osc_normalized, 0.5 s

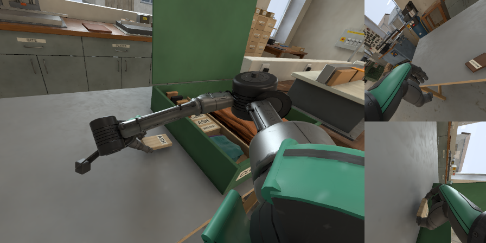R 455 -357 832, -25 -66 -71, 94 -35 0, 32, tips 15 14 124, 16 78 125, 6 44 64, -10 40 58, -21 40 52. L 356 498 971, 13 3 -99, -98 -13 -13, 35, tips 15 -22 124, 21 -72 125, 4 -71 125, -13 -72 122, -28 -74 109. Base. Head -52 26. Camera 164 -73 1214, 43 -71 -56, -76 -62 19

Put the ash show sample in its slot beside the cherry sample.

[-0.051, 0.027, 0.524, 0.145, -0.059, -0.115, 0.64, 0.000, 0.000, 0.000, 0.000, 0.000, 0.000, 0.000, 0.006, -0.004, 0.003, 0.015, -0.010, -0.002, 0.006, -0.004, 0.000, 0.000, 0.000, 0.000, 0.000, 0.000, 0.27, 0.000, 0.000, 0.000, 0.000, 0.000, 0.000, 0.000, 0.000, 0.000, 0.000, 0.000, 0.000, 0.000, 0.000, 0.000, 0.000, 0.000, 0.000, 0.000, 0.000]
